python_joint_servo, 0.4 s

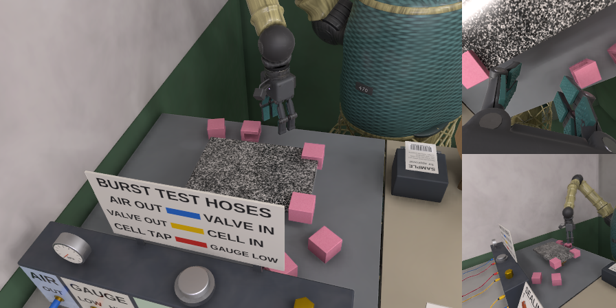R joints 151 24 42 128 -47 -54 76, 526 -60 135, 0 1 -100, -20 -98 -1, 68. Torso joints 490. Base. Camera 1156 547 806, -44 -60 -67, -75 66 -9
arm.servo_j([2.637, 0.424, 0.724, 2.232, -0.812, -0.938, 1.324])
arm.gripper.move(0.068)
torso.move(0.490)
base.move(0.000, 0.000, 0.000)

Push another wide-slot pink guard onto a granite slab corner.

arm.servo_j([2.762, 0.466, 0.466, 2.301, -0.798, -0.854, 1.687])
arm.gripper.move(0.071)
